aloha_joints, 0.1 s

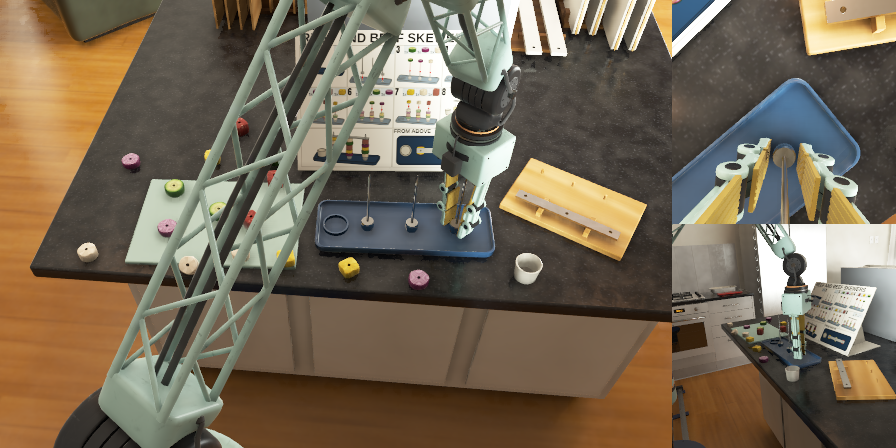R joints 34 40 108 0 31 -168, 640 -415 41, 0 0 -100, -72 -70 0, 34. Torso joints 163. Camera -220 -251 1018, 65 6 -76, 9 -100 -1
[0.595, 0.703, 1.891, -0.006, 0.546, -2.931, 0.19, 0.163]

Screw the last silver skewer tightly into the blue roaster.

[0.595, 0.703, 1.892, -0.005, 0.546, -2.935, 0.19, 0.163]
